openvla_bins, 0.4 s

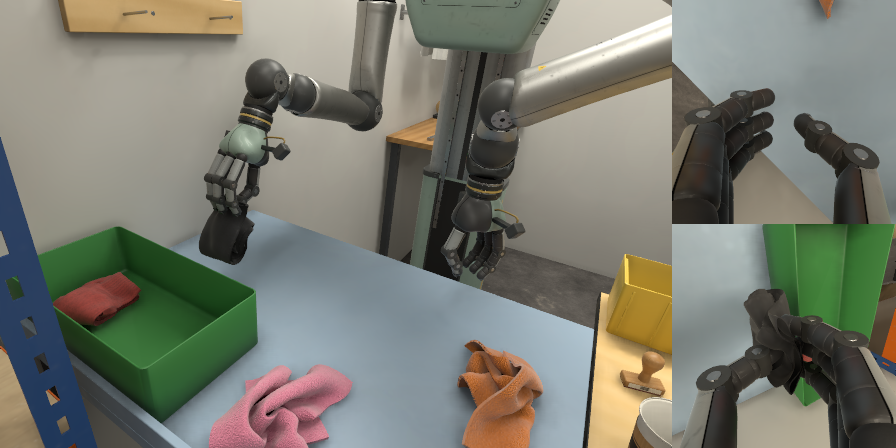R -191 -33 741, -29 96 3, -47 -12 -87, 7, tips 0 -9 142, 23 5 144, 0 16 147, -23 8 145. L 246 80 769, -5 90 43, -94 10 -32, 18, tips 0 18 145, 23 -17 147, 0 -17 146, -23 -17 147. Base. Camera 506, 5 -90 -44

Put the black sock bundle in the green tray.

105 127 121 128 126 130 0 128 128 128 128 128 128 128 128 128 128 128 128 128 128 128 128 128 128 36 128 128 128 128 128 128 128 128 128 128 128 128 128 128 128
